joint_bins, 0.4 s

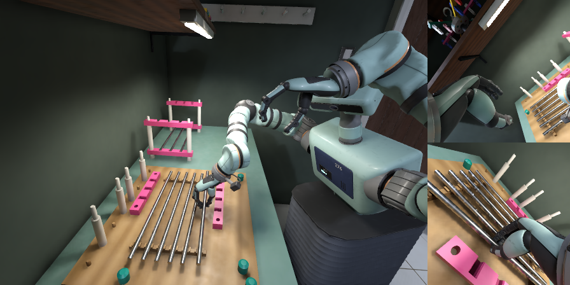R joints 130 34 -97 82 105 -91 123, 645 13 42, -7 2 -100, 96 -29 -7, 9, tips 12 34 104, 18 54 107, 3 56 106. L joints 143 82 -63 111 115 -101 86, 538 171 385, 41 -8 -91, -89 16 -42, 43, tips 9 -11 104, 18 -67 106, 4 -67 105. Torso joints 71. Base. Camera 745 516 512, -21 -88 -42, -98 21 4

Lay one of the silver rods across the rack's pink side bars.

132 130 130 127 134 124 125 0 128 129 128 128 129 128 128 128 128 128 128 128 128 128 128 128 137 128 128 128 128 128 128 128 128 128 128 128 128 128
